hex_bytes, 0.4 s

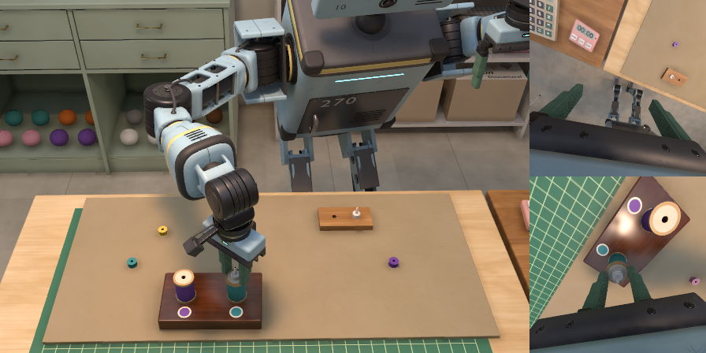R -59 884 718, -1 100 1, -78 -1 63, 34. L 474 636 1005, 0 100 0, -98 0 -19, 110. Base. Camera 996, 0 67 75, 100 0 0

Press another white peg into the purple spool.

5F27A36FE800800800AAF800800800800800800000800800800
